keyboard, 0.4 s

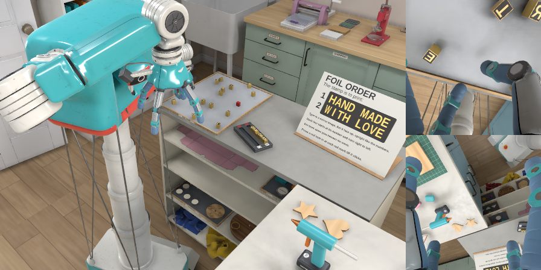R -70 466 696, 0 100 0, 37 0 93, 126, tips 0 -73 123, 72 0 123, 0 72 123, -72 0 123. L -81 917 1503, 0 100 0, 92 0 40, 27, tips 0 20 123, 96 0 109, 0 -20 124, -96 0 109. Base. Camera 990, 0 61 79, 100 -1 0

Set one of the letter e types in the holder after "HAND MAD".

L> a43 f10 w27 e1 x1
